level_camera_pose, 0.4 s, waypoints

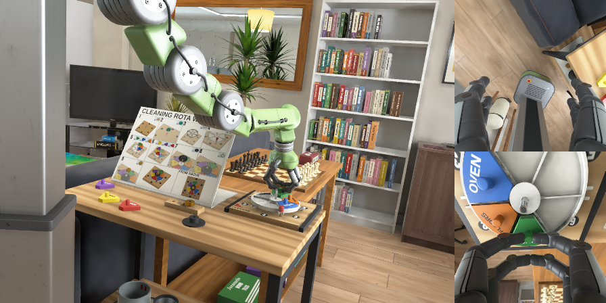R 218 365 1214, 11 97 22, -88 0 47, 6, tips 19 -13 131, 18 10 131, -18 6 129, -18 -6 129. L -628 231 1029, -1 100 0, 89 0 45, 126, tips 18 74 147, 18 -74 147, -18 -74 147, -18 74 147. Base. Camera 422, 2 20 98, 100 -9 0
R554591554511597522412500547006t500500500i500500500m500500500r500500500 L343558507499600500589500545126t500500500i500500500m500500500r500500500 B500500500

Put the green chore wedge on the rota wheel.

R555593553511597522412500547000t500510494i499484491m500489492r500511492 L343558507500600500590500544126
